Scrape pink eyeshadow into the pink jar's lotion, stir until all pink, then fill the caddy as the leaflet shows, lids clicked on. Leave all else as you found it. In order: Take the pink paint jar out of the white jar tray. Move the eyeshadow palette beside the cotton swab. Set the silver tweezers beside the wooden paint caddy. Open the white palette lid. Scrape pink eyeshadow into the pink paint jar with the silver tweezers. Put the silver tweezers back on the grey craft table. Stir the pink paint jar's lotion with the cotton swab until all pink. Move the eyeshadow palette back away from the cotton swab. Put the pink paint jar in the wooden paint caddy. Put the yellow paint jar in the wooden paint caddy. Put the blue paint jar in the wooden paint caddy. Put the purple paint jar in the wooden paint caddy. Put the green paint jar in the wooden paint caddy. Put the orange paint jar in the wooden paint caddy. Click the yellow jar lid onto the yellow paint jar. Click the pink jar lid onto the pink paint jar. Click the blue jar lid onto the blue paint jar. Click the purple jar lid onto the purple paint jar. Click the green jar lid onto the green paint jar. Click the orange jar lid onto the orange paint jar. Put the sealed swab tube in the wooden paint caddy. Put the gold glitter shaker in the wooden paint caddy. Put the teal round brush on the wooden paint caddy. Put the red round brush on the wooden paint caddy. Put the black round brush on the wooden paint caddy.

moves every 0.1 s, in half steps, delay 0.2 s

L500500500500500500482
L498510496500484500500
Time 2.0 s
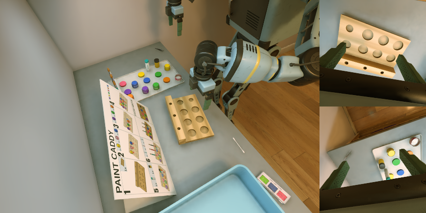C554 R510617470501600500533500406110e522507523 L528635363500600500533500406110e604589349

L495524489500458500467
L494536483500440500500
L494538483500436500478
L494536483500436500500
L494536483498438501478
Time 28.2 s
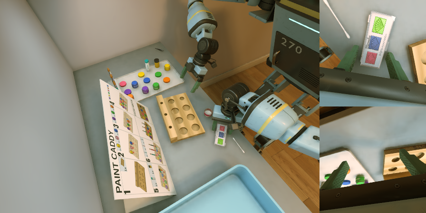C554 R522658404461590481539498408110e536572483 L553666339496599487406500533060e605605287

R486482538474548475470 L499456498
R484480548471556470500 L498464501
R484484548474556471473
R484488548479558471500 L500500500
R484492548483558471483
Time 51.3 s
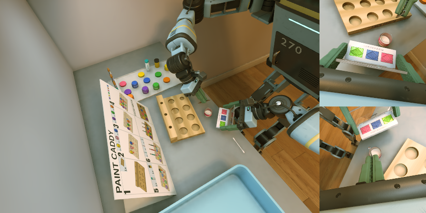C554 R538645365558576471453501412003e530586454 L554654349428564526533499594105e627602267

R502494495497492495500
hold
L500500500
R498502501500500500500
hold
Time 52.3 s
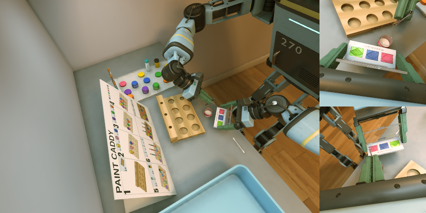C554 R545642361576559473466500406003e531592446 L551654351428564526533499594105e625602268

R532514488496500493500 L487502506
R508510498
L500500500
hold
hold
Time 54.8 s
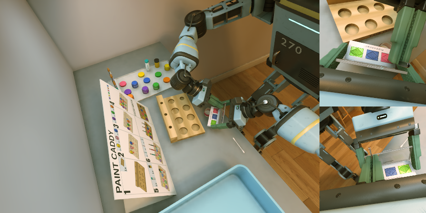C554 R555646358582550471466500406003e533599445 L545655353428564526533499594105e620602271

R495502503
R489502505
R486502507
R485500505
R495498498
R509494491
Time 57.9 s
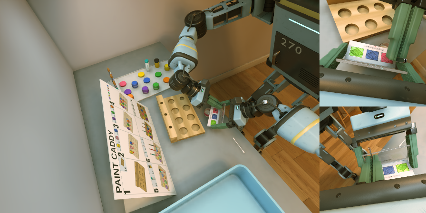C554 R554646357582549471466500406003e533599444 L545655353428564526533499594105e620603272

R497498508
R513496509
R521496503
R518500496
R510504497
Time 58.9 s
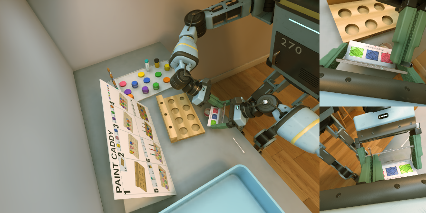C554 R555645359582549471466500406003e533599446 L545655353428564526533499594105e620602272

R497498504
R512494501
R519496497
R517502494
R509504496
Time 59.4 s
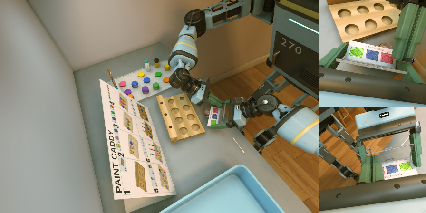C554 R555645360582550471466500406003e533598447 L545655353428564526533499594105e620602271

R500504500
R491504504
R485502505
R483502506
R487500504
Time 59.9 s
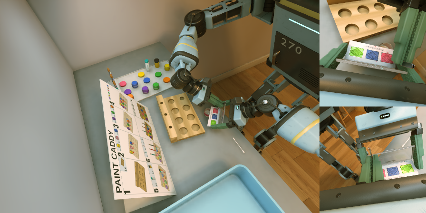C554 R555645359582549471466500406003e533599447 L545655353428564526533499594105e620603272

R495498494
R504496482
R513498482
R515502490
R510504497
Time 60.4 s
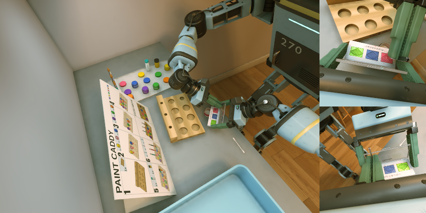C554 R554645358582550471467500406003e533599445 L545655353428564526533499594105e620602271

R500504500
R493502504
R487502506
R483502506
R483502506
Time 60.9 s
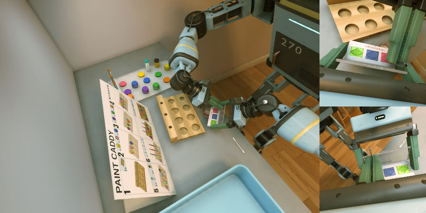C554 R555645357582550471466500406003e533599445 L545655353428564526533499594105e620603272

R497498504
R512494501
R519496497e499492503
R517502494
R509504496
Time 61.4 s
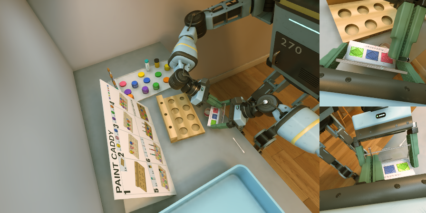C554 R554645358582550471466500406003e533599445 L545655353428564526533499594105e620602271

R500504500
R491502504
R487502506
R490502503
hold
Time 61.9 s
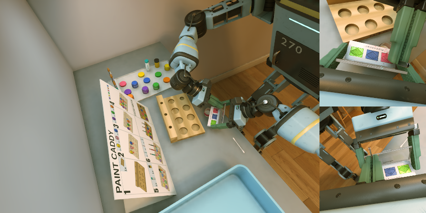C554 R555645358582550471466500406003e533599445 L545655353428564526533499594105e620602272

hold
hold
hold
hold
R493502504
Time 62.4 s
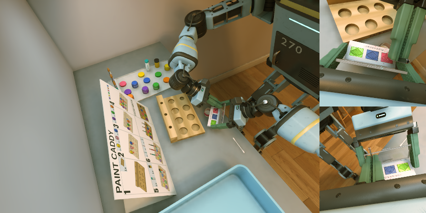C554 R554645358582550471466500406003e533599445 L545655353428564526533499594105e620602272

R487500506
R496498504
R512494501
R521496496
R517502494
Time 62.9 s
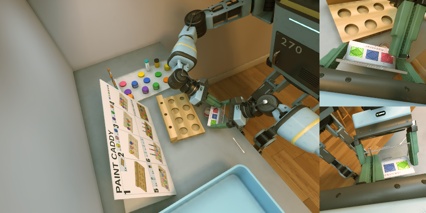C554 R553645359582550471466500406003e533598445 L545655353428564526533499594105e620602272

R509506496
R500504500
R493502504
R487502506
R483502506
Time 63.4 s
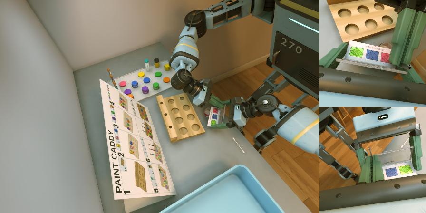C554 R556645358582550471467500406003e533599446 L545655353428564526533499594105e620602272

R483500506
R497498504
R512494501
R521498496
R517502494
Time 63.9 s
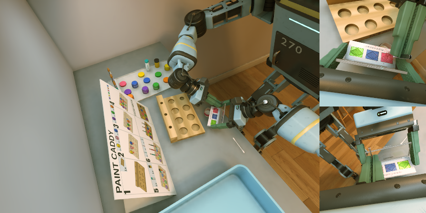C554 R553645359582550471466500406003e533599446 L545655353428564526533499594105e620602272

R509504496
R500502500
R493502504
R487502504
R483502506
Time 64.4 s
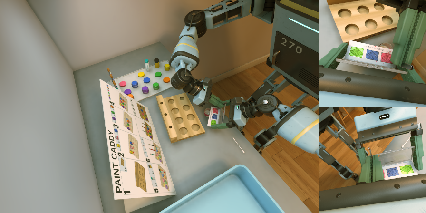C554 R556645359582550471466500406003e533599446 L545655353428564526533499594105e620602272

R485500505
R495498498
R508494489
R516496487
R518502491
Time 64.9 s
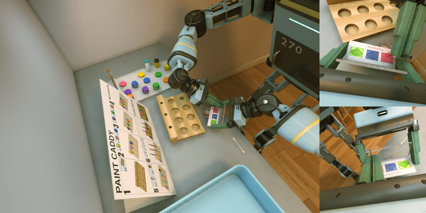C554 R553645359582550471466500406003e533599446 L545655353428564526533499594105e620602272

R512504496
hold
hold
R498502501
R496502502
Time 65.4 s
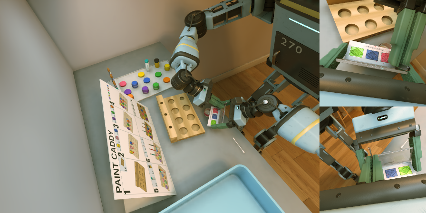C554 R556645358582550471466500406003e533599445 L545655353428564526533499594105e621602272

R491502504
R485502505
R483502506e497492499
R485500505
R495496498
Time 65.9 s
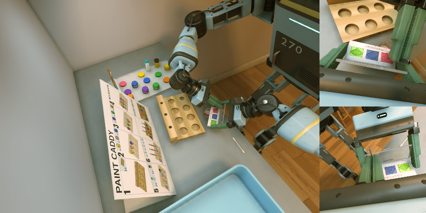C554 R554645359582549471466500406003e533599446 L545655353428564526533499594105e620602272

R509494491
R517498489
R516502492
R510504497
R500504500
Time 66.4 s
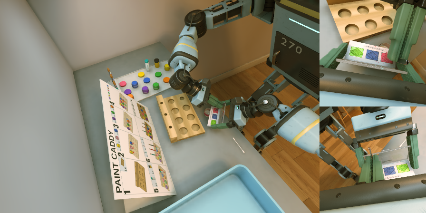C554 R555645357582550471466500406003e533598445 L546655353428564526533499594105e621602271

R493502504
R487502506
R483502506
R483500506
R490496503
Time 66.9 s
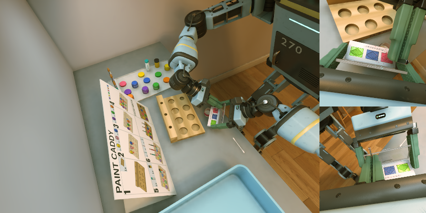C554 R554645358582549471466500406003e533599445 L545655353428564526533499594105e620602272

R497490504501500502500
R482478518502500504500
R460470536504500507500
R450484552504500512500
R450506565505500515500e495474543
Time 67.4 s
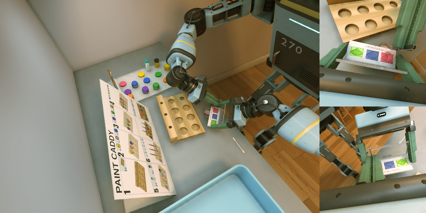C554 R549642361580552471466500406003e532597446 L546655353428564526533499594105e621602271

R448516571506500517500
R453514566506500517500
R471510541
hold
hold
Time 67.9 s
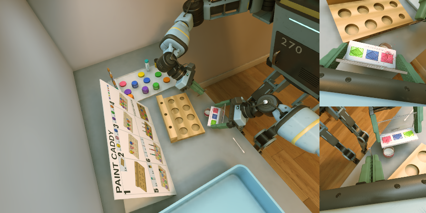C554 R536644378572564473466500406003e531591458 L545655353428564526533499594105e621602272

hold
L499498498495500485500
L498494496490500471500
L497492499487502466500
L498496501487502464500
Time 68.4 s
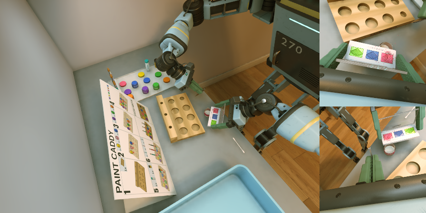C554 R536644378572564474466500406003e531591459 L545655352432570524533499594105e619600272

L500496500487500464500
L500494500487498466500
L498494501489500470500
L498496501490500471500
L498496501491500473500
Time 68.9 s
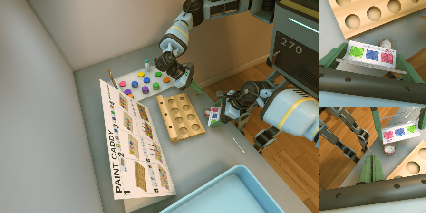C554 R536644378572564474466500406003e531591459 L545653352458590515533500594105e607585279

L498496501492500475500e473478531
L498496501492500475500
L498496501491500473500
L496498502491500473500
L496498502490500476500
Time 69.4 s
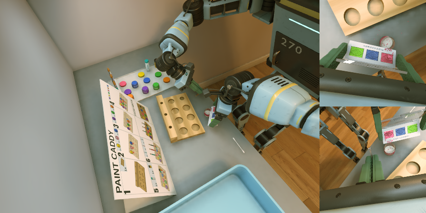C554 R536644378572564474466500406003e531591459 L545652353482598507533499594105e599578287

L498498501490500476500
L498498501490500476500
L498498501495500485500
hold
hold
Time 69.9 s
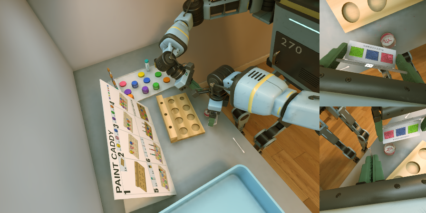C554 R536644378572564474466500406003e531591459 L544652353506600498533500594105e592578298

hold
hold
hold
hold
hold
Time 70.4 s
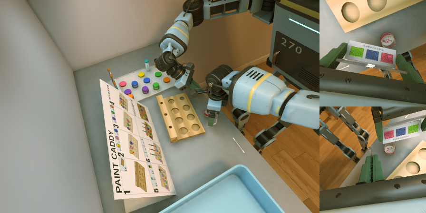C554 R536644378572564474466500406003e531591459 L544652353506600498533500594105e592578299

L504498498504500513500
L508494498510498529500
L512492496513498534500
L512490496513500534500
L509480487513500534500e541486444
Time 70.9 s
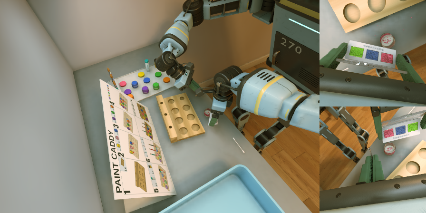C554 R535644378572564474466500406003e531591459 L545651353492600503532500595105e595578293

L507472474513500534500
L508488467512500532500
L507514465512500532500
L507530465513500534500
L508532467513500534500
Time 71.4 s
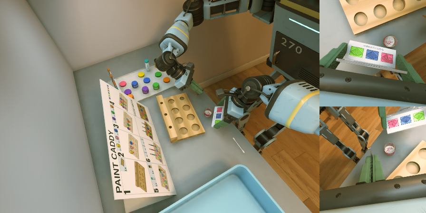C554 R536644378572564474466500406003e531591459 L547647347461591514533500595105e607576277

L508530467512500532500
L508532467512500532500
L508538467510500533500
L508540471509500531500
L506534481505500520500
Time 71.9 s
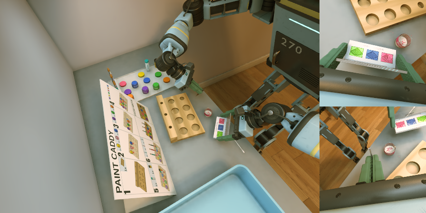C554 R536644378572564474466500406003e531591459 L549656338436573524533498594105e625590265

L503528492
L499520498
L498514501
L500508500
R500500500
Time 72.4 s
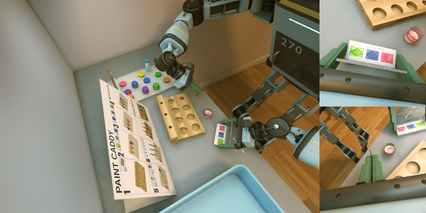C554 R535644378572564474466500406003e531591459 L550664334427564526533499594105e636602263

hold
hold
L500506500501500497510
hold
hold
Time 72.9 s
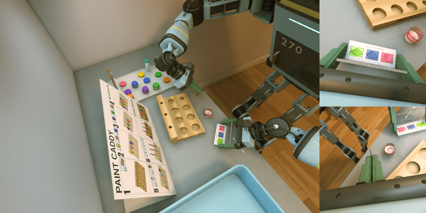C554 R536644378572564474466500406003e531591459 L550664334427564526533499594105e636602263

hold
hold
L500504500
L508492498500500500500
L523472493
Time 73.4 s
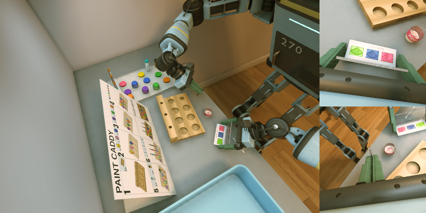C554 R536644378572564474466500406003e531591459 L550664334428564526533499594110e635602263

L524466490499500498500
L513482496
hold
L500500500
L500500500500500500497
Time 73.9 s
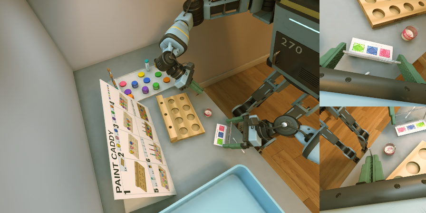C554 R536644378572564474466500406003e531591459 L555659333428565525533500594110e639599261

hold
L500500500500500500497
hold
L500500500499500498500
L497500499495500485500
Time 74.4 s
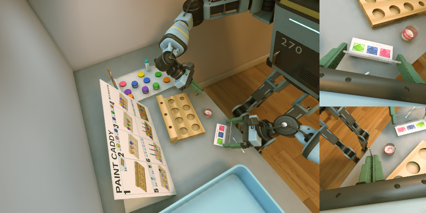C554 R536644378572564474466500406003e531591459 L554659333428565525533500594106e639599261

L495502503490500471500
L493504504487500466500
L495504503487500464500
L496504500487500462500
L496504500487500462500
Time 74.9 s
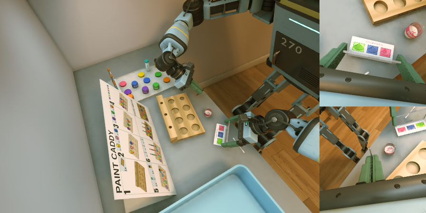C554 R535644378572564474466500406003e531591459 L553660333443580520533500594106e629591263

L496504502488500463500
L496506502487500464500
L496506502487500464500
L498506501489500465504
L499504503494498479500
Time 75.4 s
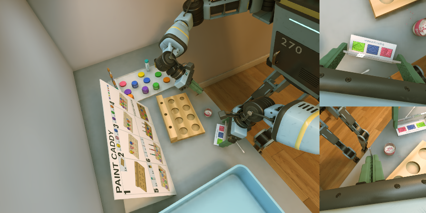C554 R536644378572564474466500406003e531591459 L552661333474596509533500594106e613579272

hold
hold
L504494498
L521472492
L538452486
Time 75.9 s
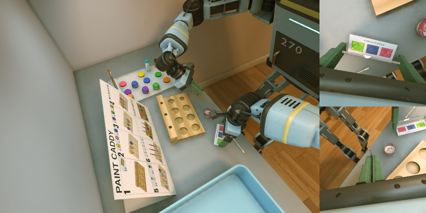C554 R536644378572564474466500406003e531591459 L552662334487599505532500595110e607577278

L530464489
L512488496
hold
L498500501499500498497
hold
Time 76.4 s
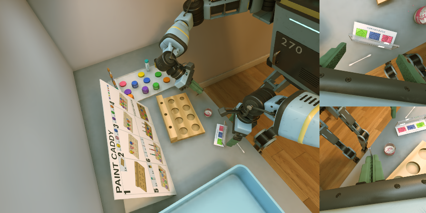C554 R536644378572564474466500406003e531591459 L558655332487599505532500595110e612573273

L500500500500500500497
hold
L500500500500500500497
L500500500
L500500500500500500497
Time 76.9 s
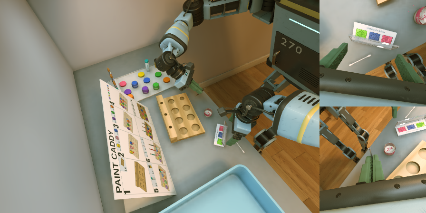C554 R536644378572564474466500406003e531591459 L558655332487599504532500595101e611573274

hold
L500500500500500500497
hold
L500500500500500500497
hold
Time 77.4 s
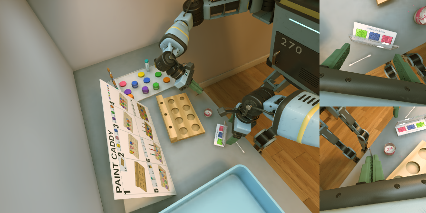C554 R535644378572564474466500406003e531591459 L558655332487599504532500595095e611573274

L500500500500500500497
hold
L496502502500500500497
L485508505
L471514510
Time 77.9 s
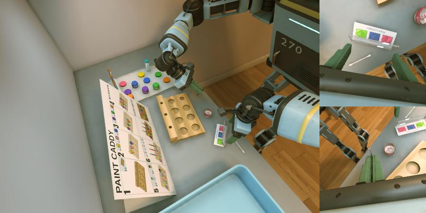C554 R536644378572564474466500406003e531591459 L558655332487599504532500595086e611573274

L470518511
L475520508
L477522507e482510518
L477522507e484510517
L483520506e488510513
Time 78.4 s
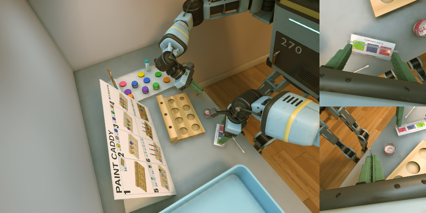C554 R535644378572564474466500406003e531591459 L551659334488599504532500595086e607576278

L493516504
hold
hold
hold
R499510498507516514500 L499472498
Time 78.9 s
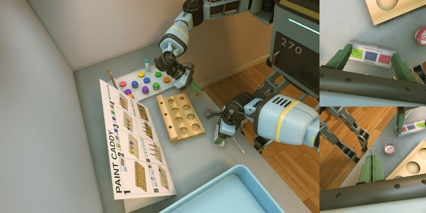C554 R536644378572564474466500406003e531591459 L548663335487599504532500595086e604578281

R498520496513532527500 L503442496
R499522498516538532500 L521422483
R502524499518540531500e503464532 L538416465
R499520498519540529500e501460520 L546414454
R500520500521538525500e498462505 L548414453
